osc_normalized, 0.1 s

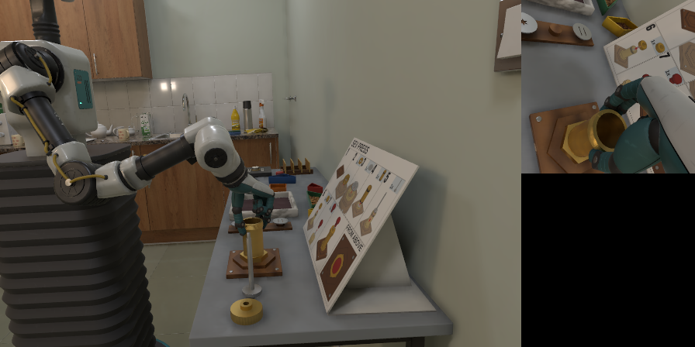R 546 -285 98, -1 0 -100, 69 72 0, 41, tips 15 19 124, 24 74 126, 7 75 125, -10 41 58, -21 40 53. Base. Camera 573 -1049 383, 0 98 -21, 100 -1 -5

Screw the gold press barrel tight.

[0.000, 0.000, 0.000, 0.007, 0.005, -0.324, 0.45, 0.000, 0.000, 0.000, 0.000, 0.000, 0.000, 0.000, 0.000, 0.000, 0.000, 0.000, 0.000, 0.000, 0.000, 0.000, 0.000, 0.000, 0.000]
